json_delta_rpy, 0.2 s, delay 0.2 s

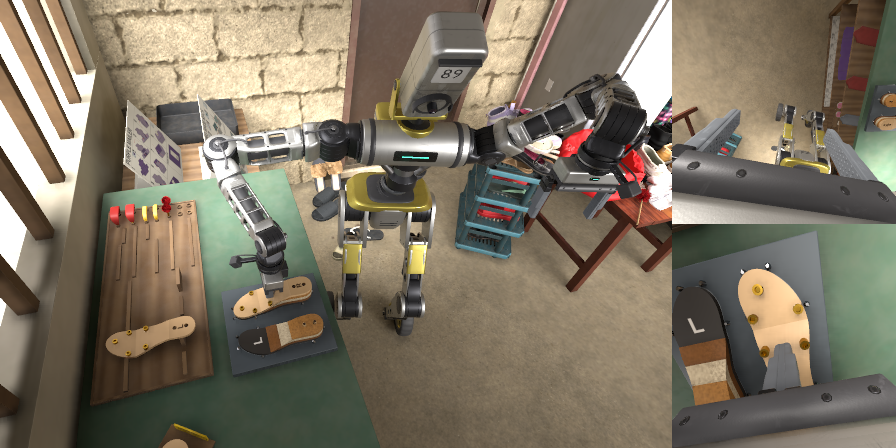R 348 -385 840, 2 -6 -100, -96 -27 0, 0. L 409 233 1230, 0 0 -100, 0 -100 0, 110. Base. Camera 983 -289 1787, -69 7 -72, 4 100 6

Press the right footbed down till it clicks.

{"right": {"position": {"x": 3.0, "y": 0.3, "z": 16.5}, "rotation": {"roll": 0.1, "pitch": -0.7, "yaw": 0.0}}}
